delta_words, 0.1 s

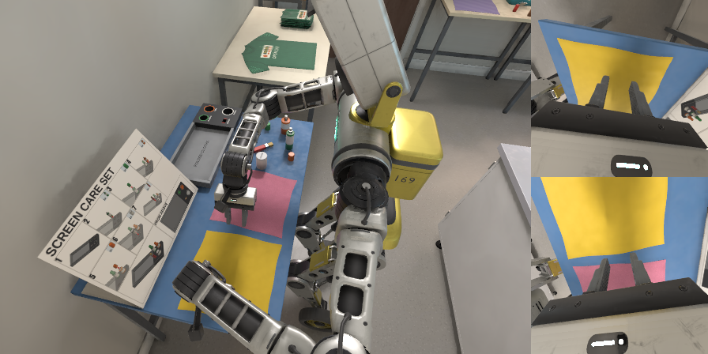R -84 746 444, -4 98 -21, -99 -1 15, 36. L -121 745 224, 5 99 16, -96 1 29, 36. Base. Camera 839, 0 77 64, 100 0 0

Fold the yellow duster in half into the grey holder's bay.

R right 2 down 34 near 15 tipnear 1 cw 4 L left 3 down 35 near 10 ccw 4 B500500500
